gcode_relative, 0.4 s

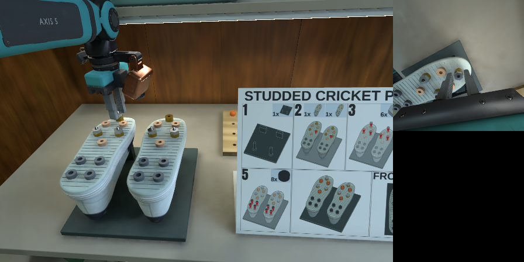R 535 -172 162, 0 0 -100, 86 -52 0, 26. Base. Camera -83 -265 478, 82 -15 -55, -21 -98 -5

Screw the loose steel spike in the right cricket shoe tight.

G91 G1 X0.3 Y-0.1 Z-0.2 A-0.1 B-0.2 C46.3 S26.3
